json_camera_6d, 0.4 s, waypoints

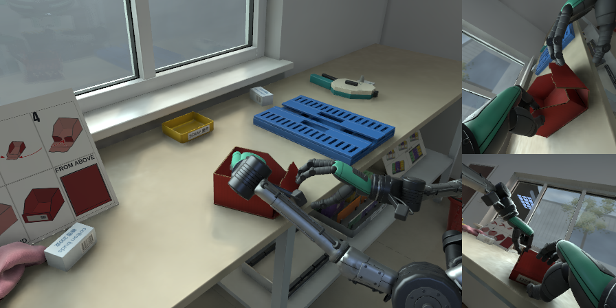R 181 88 915, -82 42 38, -51 -84 -17, 56, tips 15 12 124, 21 82 125, 4 84 125, -12 83 121, -28 84 109. L 32 79 918, -25 55 80, -32 73 -61, 0, tips 15 -42 122, 17 -54 123, 7 -45 63, -10 -43 56, -22 -41 51. Base. Camera 1410, 0 -86 -51
{"right": {"position": [0.181, 0.088, 0.915], "rotation": [-0.253, 0.332, -0.909, -0.511, -0.843, -0.166], "gripper": 0.056, "thumb": [0.015, 0.012, 0.124], "index": [0.021, 0.082, 0.125], "middle": [0.004, 0.084, 0.125], "ring": [-0.012, 0.083, 0.121], "little": [-0.028, 0.084, 0.109]}, "left": {"position": [0.032, 0.079, 0.918], "rotation": [0.915, 0.404, 0.008, -0.317, 0.730, -0.606], "gripper": 0.000, "thumb": [0.015, -0.042, 0.122], "index": [0.017, -0.054, 0.123], "middle": [0.007, -0.045, 0.063], "ring": [-0.010, -0.043, 0.056], "little": [-0.022, -0.041, 0.051]}, "base": [0.000, 0.000, 0.000]}

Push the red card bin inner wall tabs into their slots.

{"right": {"position": [0.161, 0.100, 0.919], "rotation": [-0.333, 0.309, -0.891, -0.490, -0.864, -0.117], "gripper": 0.045, "thumb": [0.015, 0.020, 0.124], "index": [0.021, 0.077, 0.125], "middle": [0.004, 0.080, 0.125], "ring": [-0.012, 0.077, 0.121], "little": [-0.028, 0.079, 0.109]}, "left": {"position": [0.033, 0.088, 0.923], "rotation": [0.918, 0.397, -0.003, -0.316, 0.726, -0.610], "gripper": 0.000, "thumb": [0.025, -0.065, 0.111], "index": [0.024, -0.025, 0.105], "middle": [0.007, -0.045, 0.063], "ring": [-0.010, -0.043, 0.056], "little": [-0.022, -0.041, 0.051]}, "base": [0.000, 0.000, 0.000]}
